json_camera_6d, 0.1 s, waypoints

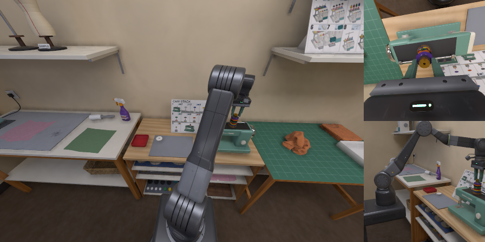R 364 -45 817, 0 79 61, -99 -7 8, 37. Base. Camera 776, 0 -79 -62
{"arm": {"position": [0.364, -0.045, 0.817], "rotation": [-0.106, 0.611, -0.784, -0.994, -0.066, 0.083], "gripper": 0.037}, "base": [0.000, 0.000, 0.000]}

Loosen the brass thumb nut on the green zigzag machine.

{"arm": {"position": [0.363, -0.046, 0.817], "rotation": [-0.106, 0.611, -0.785, -0.994, -0.066, 0.083], "gripper": 0.000}, "base": [0.000, 0.000, 0.000]}
